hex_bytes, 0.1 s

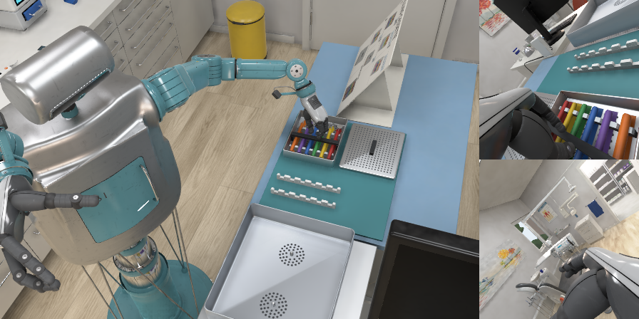R -271 527 344, 95 10 -30, -31 11 -94, 96, tips 15 -12 123, 21 106 124, 4 106 125. L 146 1170 1128, 2 100 -1, -62 2 78, 9, tips 15 -29 124, 15 -64 125, 6 -44 74. Base. Camera 1233, -7 75 66, 100 9 0

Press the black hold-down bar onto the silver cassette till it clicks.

8008008008008008000008008008008008008008008008008047FA7FF7F67FF99AE6C800800800800800800800800800800800800
